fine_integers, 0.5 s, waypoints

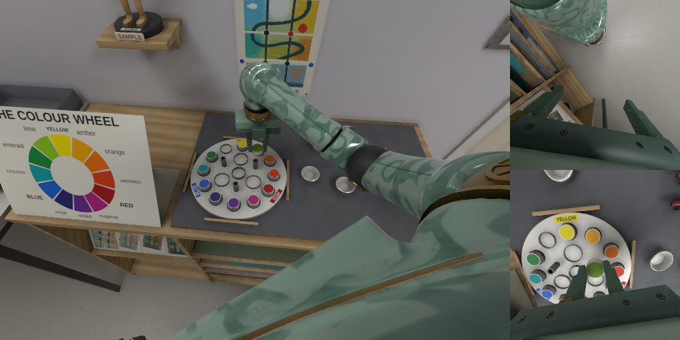R 480 -260 921, -1 1 -100, -46 -89 0, 30. L 223 275 705, 10 -2 -99, -16 99 -4, 110. Base. Head -30 55. Camera 108 -36 1428, 50 -29 -82, -50 -87 0
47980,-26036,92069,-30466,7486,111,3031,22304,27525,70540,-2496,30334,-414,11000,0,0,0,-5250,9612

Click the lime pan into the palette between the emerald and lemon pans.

57717,-20493,90406,-30542,7173,41,0,22294,27526,70542,-2496,30332,-426,11000,-11,1,-2,-5232,9609
